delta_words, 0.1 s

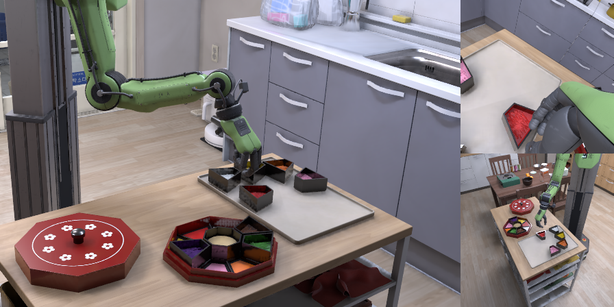R 69 680 1511, -6 96 26, 67 24 -71, 17, tips 15 31 125, 23 63 125, 6 63 125, -10 40 66. Base. Camera 788, 2 39 92, 100 -5 0

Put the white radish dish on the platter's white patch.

R left 12 down 18 away 54 tipaway 1 ccw 12t500500500i500500500m500500500r500500499
